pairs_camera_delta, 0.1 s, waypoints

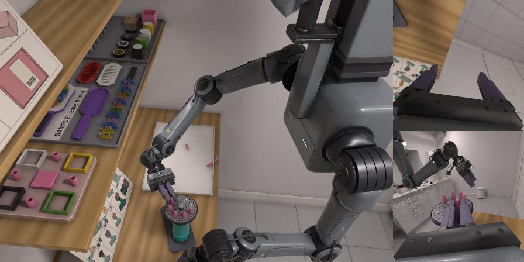R -92 243 1153, 44 61 -66, -90 27 -35, 13. L -49 449 947, -50 71 49, 14 63 -77, 94. Base. Camera 1175, 4 -74 -67

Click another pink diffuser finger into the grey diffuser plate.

R: position x=+0 y=+4 z=+4 rotation rx=+0.7 ry=+0.1 rz=+0.1 grip=-13 | L: position x=+0 y=+0 z=+0 rotation rx=+0.2 ry=+0.3 rz=-0.4 | base forward=+0 left=+0 turn_left=+0.0
